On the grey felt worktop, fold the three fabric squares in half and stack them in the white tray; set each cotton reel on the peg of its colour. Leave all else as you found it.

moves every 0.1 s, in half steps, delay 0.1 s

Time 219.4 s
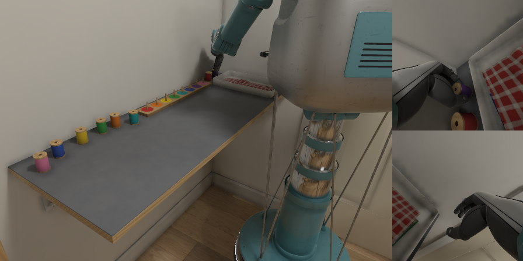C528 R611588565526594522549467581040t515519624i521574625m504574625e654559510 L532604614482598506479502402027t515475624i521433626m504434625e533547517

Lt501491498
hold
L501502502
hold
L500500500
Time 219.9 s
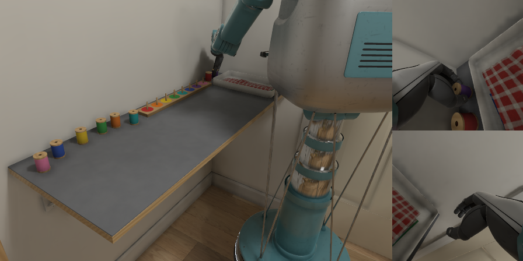C528 R611588565526594522549467581040t515519624i521574625m504574625e654559510 L532605614482598506479502402027t515475624i521433626m504434625e533546518

hold
L500500500
L500492500
L500482500
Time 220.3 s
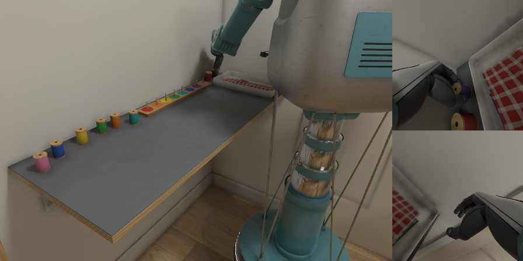C528 R611588565526594522549467581040t515519624i521574625m504574625e654559510 L532604614482598506479502402027t515475624i521433626m504434625e533547517

L498472499
L499466498
L498462493500498500500
L495460488500496500500
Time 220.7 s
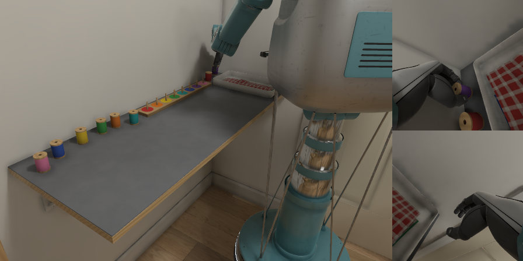C528 R611588565526594522549467581040t515519624i521574625m504574625e654559510 L532598614482598506479502402027t515475624i521433626m504434625e532547517

L491458479500492500500
L487460470500492500500
L482466458500492500500
L473470445500490500500
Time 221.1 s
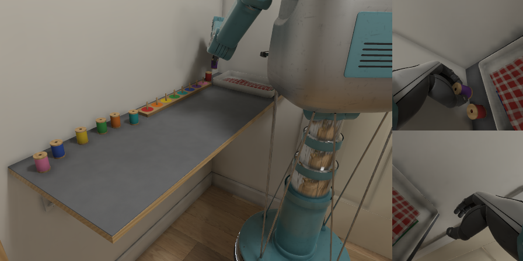C528 R611588565526594522549467581040t515519624i521574625m504574625e654559510 L530589609482598506484503401027t515475624i521433626m504434625e529549512

L468478434500490500500
L462484426498492499500
L457492420498492499500e470524432
L455498420500490500500
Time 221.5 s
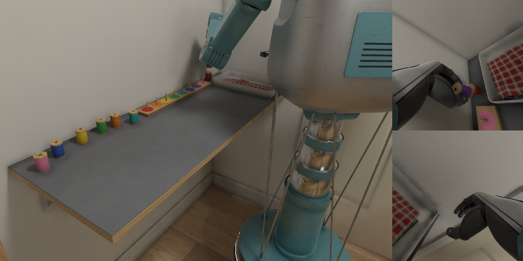C528 R611588565526594522549467581040t515519624i521574625m504574625e654559510 L522585594481598504491503400027t515475624i521433626m504434625e522554500

L456506424500490500500
L458510433498492499500
L463514445498494499500
L470516455500494500500
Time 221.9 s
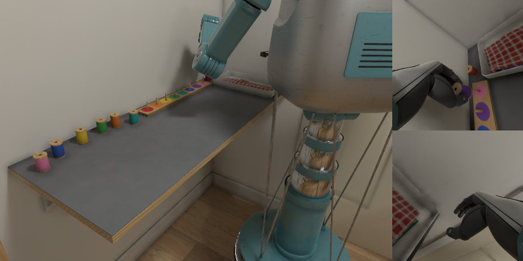C528 R611588565526594522549467581040t515519624i521574625m504574625e654559510 L513586578481598503498503400027t515475624i521433626m504434625e516558485

L480518468500494500500
L485518479
L490516489
L495514495
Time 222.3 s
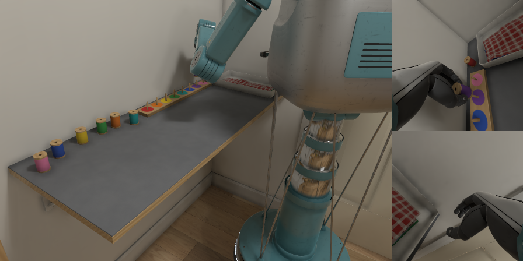C528 R611588565526594522549467581040t515519624i521574625m504574625e654559510 L508590572481598503501503400027t515475624i521433626m504434625e514559477

L499508498
hold
hold
L499502498501498498500
L497504497501498496500
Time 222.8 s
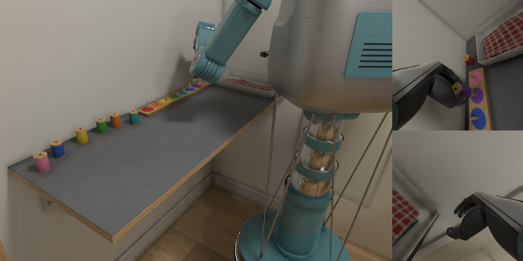C528 R611588565526594522549467581040t515519624i521574625m504574625e654559510 L508591571481598503501503400027t515475624i521433626m504434625e514559475

L499506498501500496500
L501508498
L500508500
L500510500
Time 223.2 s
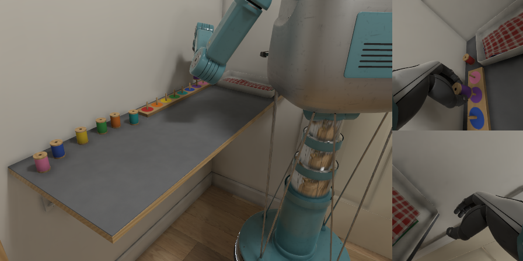C528 R611588565526594522549467581040t515519624i521574625m504574625e654559510 L508593570483599503501503400027t515475624i521433626m504434625e514559474

L500512500
L500512500
L500510500
L500508500
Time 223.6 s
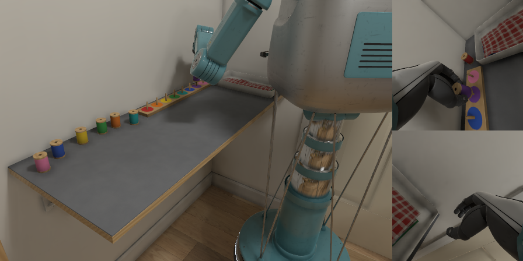C528 R611588565526594522549467581040t515519624i521574625m504574625e654559510 L508595571483599503501503400027t515475624i521433626m504434625e515560474

L500506500
hold
hold
hold
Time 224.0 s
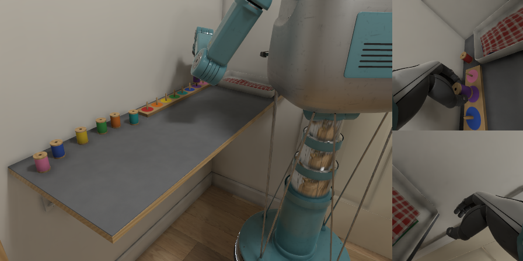C528 R611588565526594522549467581040t515519624i521574625m504574625e654559510 L508596571483599503501503400027t515475624i521433626m504434625e515560474

L502506501
L502512501
L500514500
L500514500t500492498i500507498
L500514500
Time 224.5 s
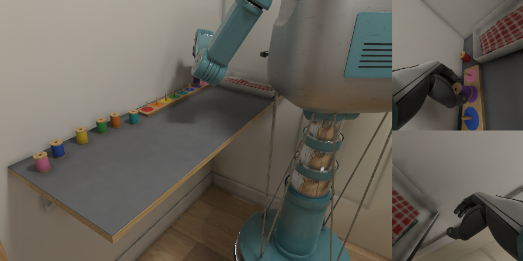C528 R611588565526594522549467581040t515519624i521574625m504574625e654559510 L508598571483599503501503400027t515475624i521433626m504434625e516560474

L500512500
L500508500
L500506500
L500504500
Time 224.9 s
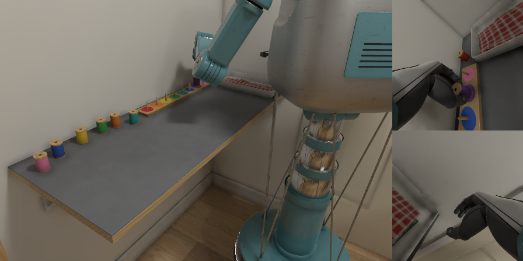C528 R611588565526594522549467581040t515519624i521574625m504574625e654559510 L508601571483599503501503400027t514476624i521434625m504434625e516560473

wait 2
Lt500496499i500503499m500501499
Lt501500500i500501500m500501500
Lt500501500i500499500m500499500
Lt500502500i500498500m500498500
Lt500502500i500498500m500497500
Lt500503500i500497500m500497500
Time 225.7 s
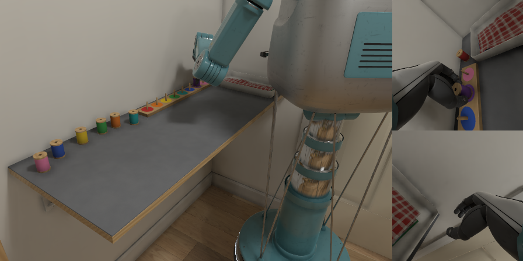C528 R611588565526594522549467581040t515519624i521574625m504574625e654559510 L508601571483599503501503400031t514478624i521432626m504432625e516560473

Lt500504500i500494500m500493500
Lt500502500
Lt501501500
hold
hold
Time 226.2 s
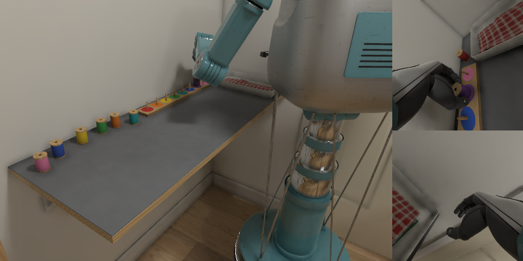C528 R611588565526594522549467581040t515519624i521574625m504574625e654559510 L508601571483599503501503400040t515481624i521426626m504425625e516560473

hold
L500490500
L500480500
L501472502
L503466505
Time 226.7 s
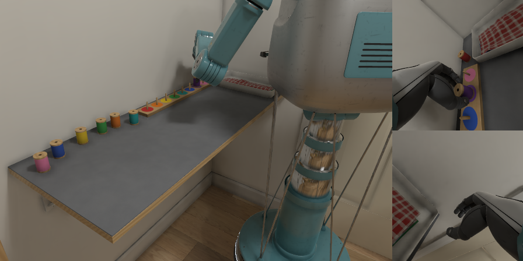C528 R611588565526594522549467581040t515519624i521574625m504574625e654559510 L508598571483599503501503400040t515481624i521426626m504425625e516560474

L505462512499502502500
L508462519499506502500
L513464528500510500500
L520470541500512500500
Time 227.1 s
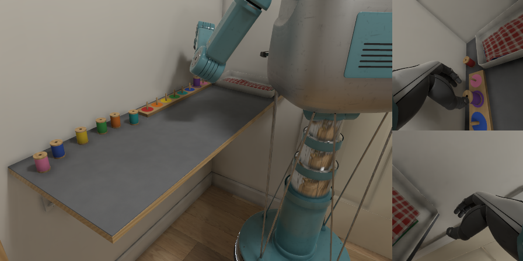C528 R611588565526594522549467581040t515519624i521574625m504574625e654559510 L510589575483598504497503400040t515481624i521426626m504425625e514558479

L526478552499512502500
L531486562499512502500
L534496569499512502500
L536504569500512500500
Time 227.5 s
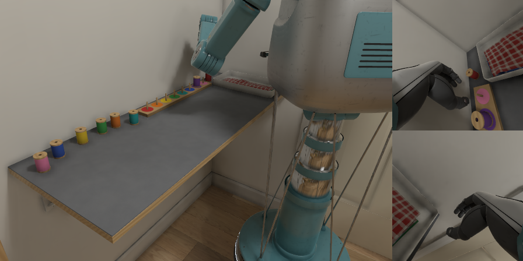C528 R611588565526594522549467581040t515519624i521574625m504574625e654559510 L515586586482598505489503401040t515481624i521426626m504425625e515556488

L531512564500512500500
L525518554500510500500
L518524540500508500500
L516526527502506501500
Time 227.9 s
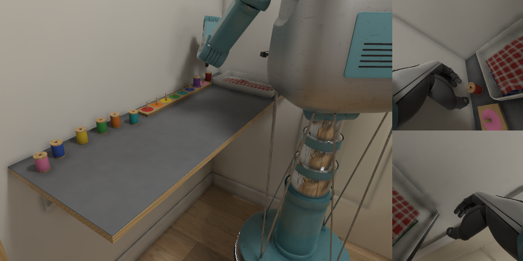C528 R611588565526594522549467581040t515519624i521574625m504574625e654559510 L522590600482598505481502402040t515481624i521426626m504425625e521553503

L509524515502504501500
L504522507
L501514502
hold
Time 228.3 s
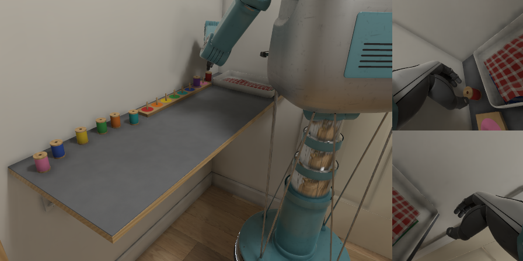C528 R611588565526594522549467581040t515519624i521574625m504574625e654559510 L523594602482598506479502402040t515481624i521426626m504425625e522552504

hold
hold
L498504499
L498510499
L499516498
